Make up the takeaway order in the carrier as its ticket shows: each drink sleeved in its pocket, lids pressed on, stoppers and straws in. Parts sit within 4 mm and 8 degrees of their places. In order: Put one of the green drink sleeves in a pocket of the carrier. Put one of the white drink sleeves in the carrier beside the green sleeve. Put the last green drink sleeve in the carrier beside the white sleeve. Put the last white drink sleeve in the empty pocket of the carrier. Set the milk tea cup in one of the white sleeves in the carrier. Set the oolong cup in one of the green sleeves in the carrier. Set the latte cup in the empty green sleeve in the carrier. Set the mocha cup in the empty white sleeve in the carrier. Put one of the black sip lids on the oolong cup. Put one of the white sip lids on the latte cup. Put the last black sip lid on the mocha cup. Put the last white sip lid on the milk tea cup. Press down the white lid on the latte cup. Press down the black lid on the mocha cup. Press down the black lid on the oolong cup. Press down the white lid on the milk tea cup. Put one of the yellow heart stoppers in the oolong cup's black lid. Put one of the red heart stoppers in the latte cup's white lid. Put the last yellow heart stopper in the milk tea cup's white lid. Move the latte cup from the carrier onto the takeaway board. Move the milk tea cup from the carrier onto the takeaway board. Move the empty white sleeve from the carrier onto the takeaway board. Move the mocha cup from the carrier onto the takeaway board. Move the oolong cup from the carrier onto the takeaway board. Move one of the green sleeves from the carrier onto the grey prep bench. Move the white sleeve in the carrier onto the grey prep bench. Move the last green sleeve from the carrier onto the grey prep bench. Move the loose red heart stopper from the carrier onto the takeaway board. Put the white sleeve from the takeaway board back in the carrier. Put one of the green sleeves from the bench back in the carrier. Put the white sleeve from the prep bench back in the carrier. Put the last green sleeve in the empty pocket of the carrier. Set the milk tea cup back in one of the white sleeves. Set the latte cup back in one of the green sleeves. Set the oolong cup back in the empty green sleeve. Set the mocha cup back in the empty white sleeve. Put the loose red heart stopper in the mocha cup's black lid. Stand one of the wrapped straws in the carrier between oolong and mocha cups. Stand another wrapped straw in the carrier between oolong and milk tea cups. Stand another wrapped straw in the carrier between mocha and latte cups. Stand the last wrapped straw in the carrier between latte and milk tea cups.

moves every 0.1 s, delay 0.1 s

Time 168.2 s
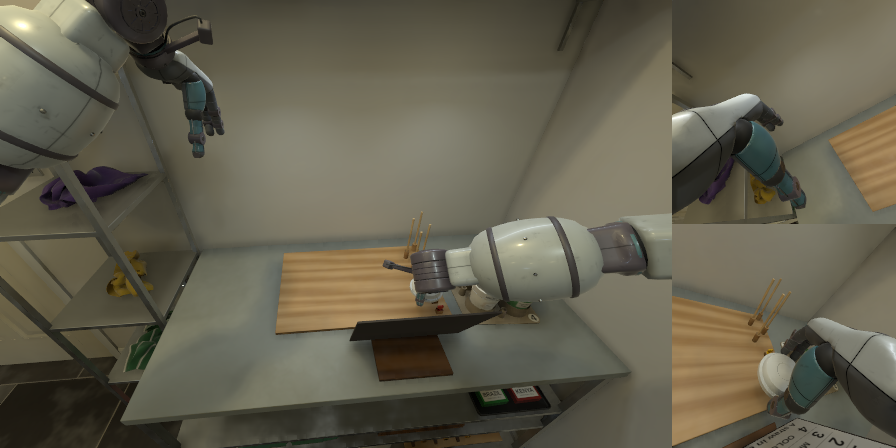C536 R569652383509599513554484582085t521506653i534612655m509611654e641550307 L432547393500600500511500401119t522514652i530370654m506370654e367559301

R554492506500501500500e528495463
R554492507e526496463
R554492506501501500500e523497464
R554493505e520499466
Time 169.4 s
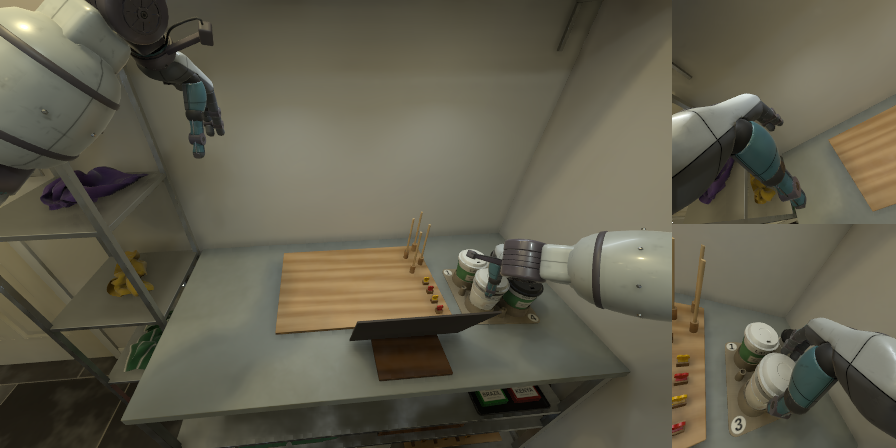C536 R618650388510599513556484581085t521506653i534612655m509611654e662550277 L432548393500600500511500401119t522514652i530370654m506370654e367559301

hold
hold
hold
R500506501499500500500
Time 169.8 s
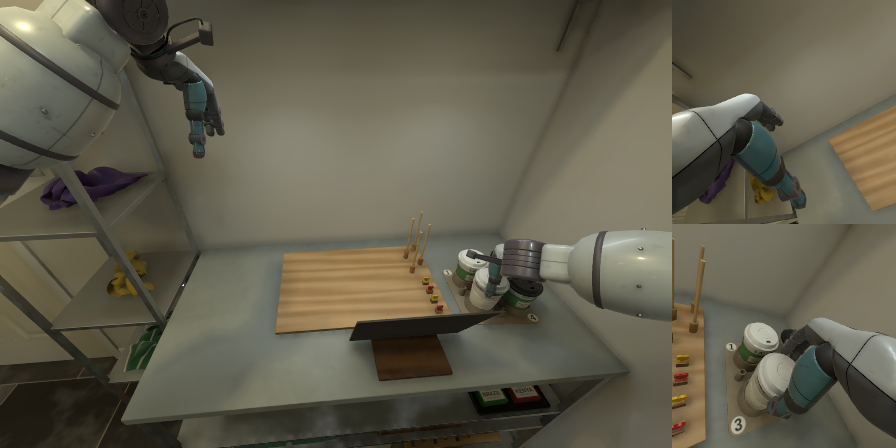C536 R618650388510599513556484581085t521506653i534612655m509611654e662550277 L432548393500600500511500401119t522514652i530370654m506370654e367559301

R500511502
R500511502
R501507501
R501505500
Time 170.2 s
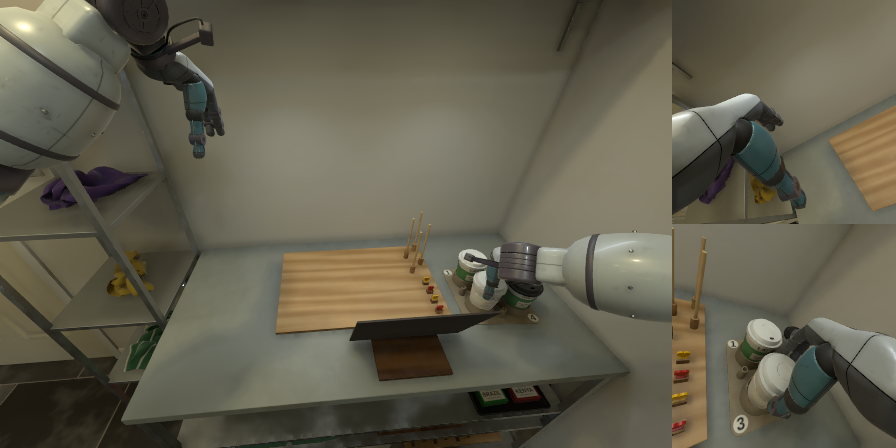C536 R618654389510599512556484581085t521506653i534612655m509611654e661551279 L432548393500600500511500401119t522514652i530370654m506370654e367559301

R500504500
hold
R500501500
hold
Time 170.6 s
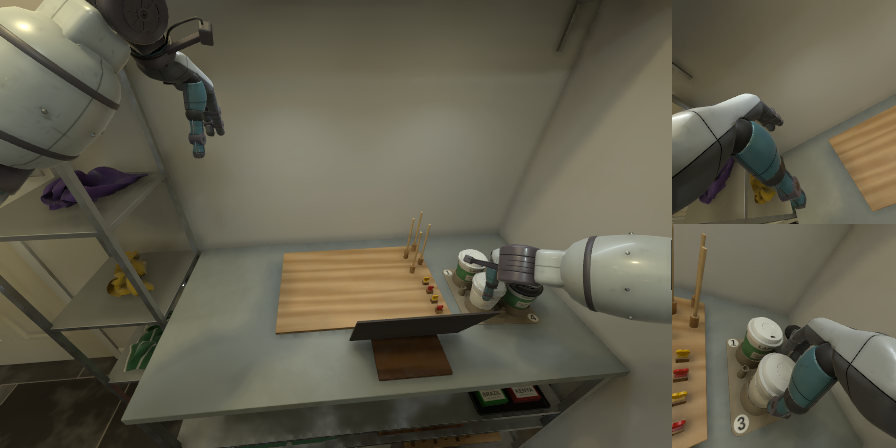C536 R618655389510599512556484581084t521506653i534612655m509611654e661552279 L432548393500600500511500401119t522514652i530370654m506370654e367559301

hold
Rt500503500
R500501500t500501500i500499500m500499500
Rt500499500i500501500m500501500
R500501500
Rt500499500i500501500m500501500
Rt500499500i500502500m500502500
Rt500497500i500504500m500504500
R500499500t500493500i500507500m500508500
R500490500t500493500i500505500m500506500
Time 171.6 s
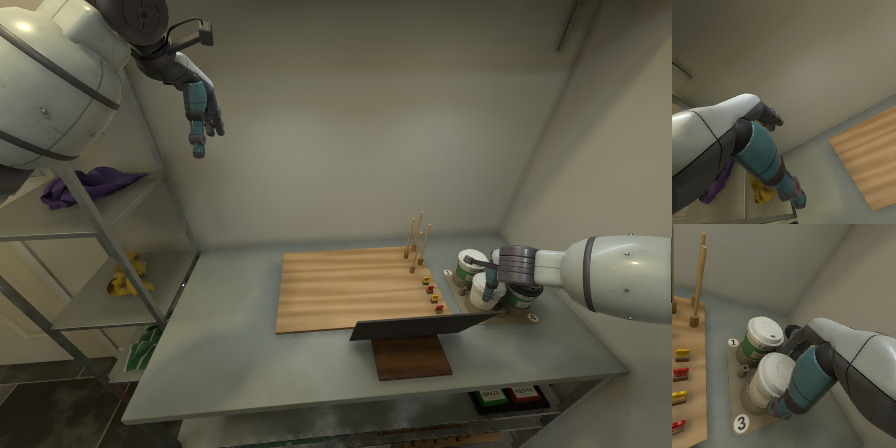C536 R618656389510599512556484581089t521504653i534615655m509613654e661552279 L432548393500600500511500401119t522514652i530370654m506370654e367559301

R500480500i500502500
R500476500
R500478500
R500487500
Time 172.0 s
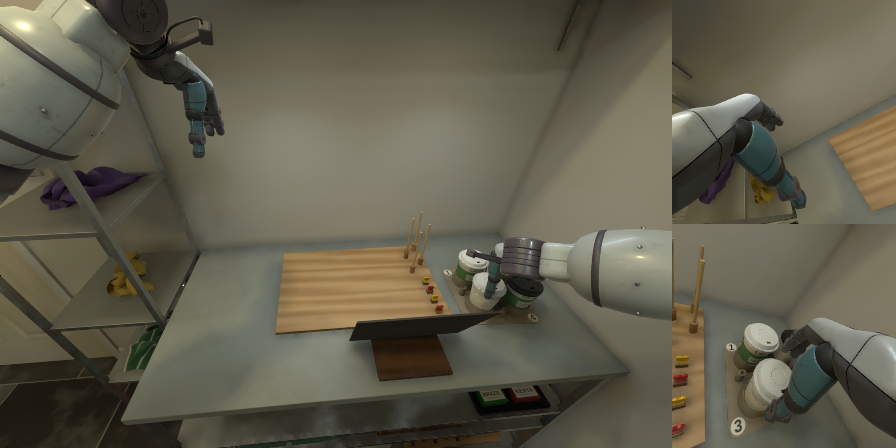C536 R618649389510599513556484581101t521497653i534619655m509619654e662550276 L432548393500600500511500401119t522514652i530370654m506370654e367559301

hold
hold
hold
R500499504500497500500t500501500i500499500m500498501
